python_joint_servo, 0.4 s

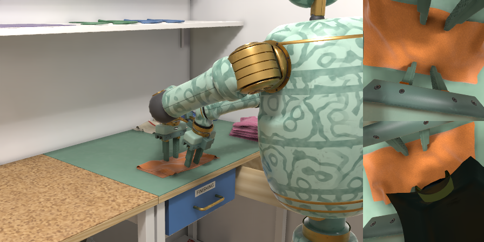R joints 72 -1 -92 82 76 -99 110, 471 82 818, 32 3 -95, 12 -99 1, 33. L joints 72 13 -74 61 95 -104 -95, 573 94 814, 0 0 -100, -12 99 0, 36. Torso joints 308. Base. Camera -598 1001 1312, 75 -61 -24, -63 -78 0
right.servo_j([1.262, -0.016, -1.600, 1.438, 1.322, -1.725, 1.917])
right.gripper.move(0.033)
left.servo_j([1.254, 0.222, -1.285, 1.072, 1.658, -1.806, -1.651])
left.gripper.move(0.036)
torso.move(0.308)
base.move(0.000, 0.000, 0.000)

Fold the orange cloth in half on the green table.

right.servo_j([1.260, -0.018, -1.600, 1.433, 1.318, -1.720, 1.913])
right.gripper.move(0.035)
left.servo_j([1.253, 0.211, -1.286, 1.049, 1.656, -1.805, -1.662])
left.gripper.move(0.035)
